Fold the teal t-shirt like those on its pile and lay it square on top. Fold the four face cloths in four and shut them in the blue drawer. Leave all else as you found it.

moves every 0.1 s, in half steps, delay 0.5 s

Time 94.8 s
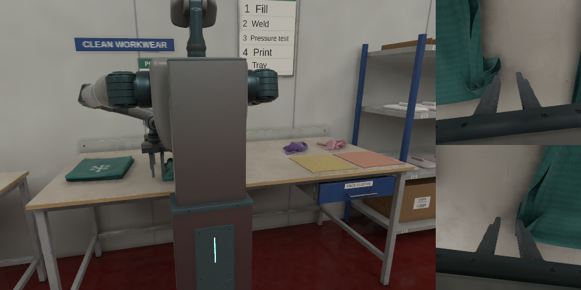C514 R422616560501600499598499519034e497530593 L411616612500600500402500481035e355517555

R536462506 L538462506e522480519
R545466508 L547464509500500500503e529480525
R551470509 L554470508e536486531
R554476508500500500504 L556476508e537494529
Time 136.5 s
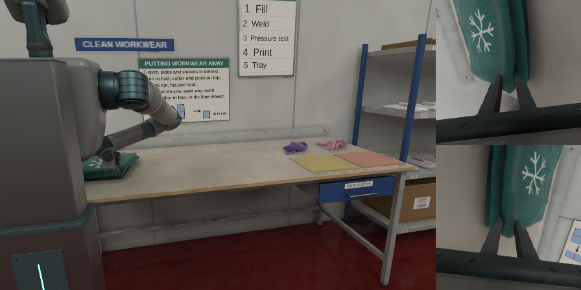C514 R371608568488560579493420560026e439546570 L316608561489561579507579440026e244543525

R508496463464500494500e520472504 L506496462466500495500
R506494464462500494500e523466507 L505494466462500494500
R505492466460500494500 L505492468460500494500
R504488472460500494500 L506488473460500494500
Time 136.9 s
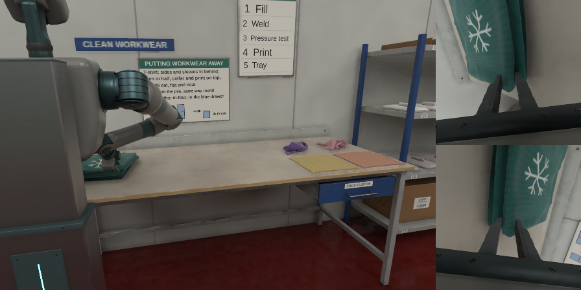C514 R371607565489567573492426567029e441546570 L316608558489567573508574433029e244541525

R505486475460500494500 L505486475460500494500
R505482478460500494500 L505482477460500494500
R504480480460500494500 L504478480460500494500
R503476486462500494500 L503476486462500494500
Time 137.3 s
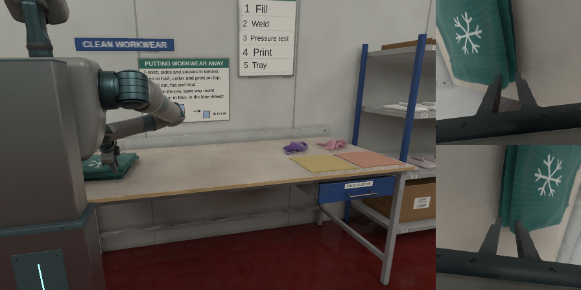C514 R372607559491581557490442581029e444541572 L317607552491581558510558419029e242533526

R502474490466500495504 L502474492466500495504
R502470498474500497500 L500470498475500495500
R503468505480500498500 L497466503480500496500
R505462513486500499500 L492462509484500497500
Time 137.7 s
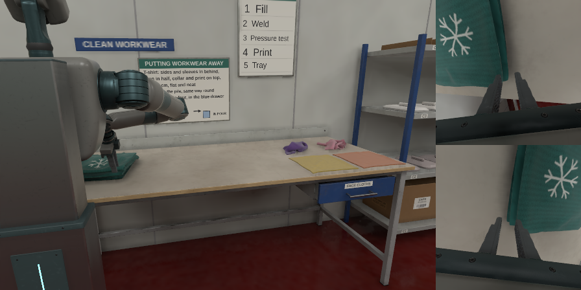C514 R373604556495593537488463592029e449534573 L317604549494592538512538408029e239524526

R508458518488500499504 L488458516486500497504
R511452527488502497500 L485452521488500497500
R512448531488500497500 L482448529488500497500
R512444537488500497500 L476444534488500499500
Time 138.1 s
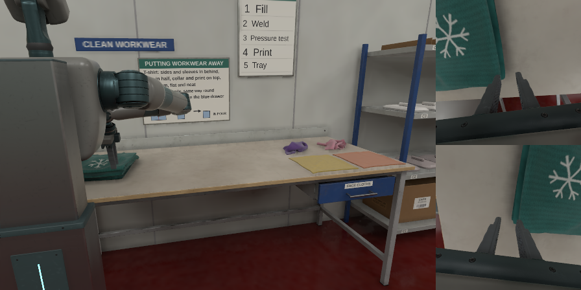C514 R373600555497598521487479597033e453528573 L317600548497598521512522403033e237517525

R513440544486500497504 L473440539488500499504e493452492
R514436550486500499500 L470436543488500497500e494452491
R515432554488500499500 L470432547488500497500
R517436555490500498500 L467434548488500497500
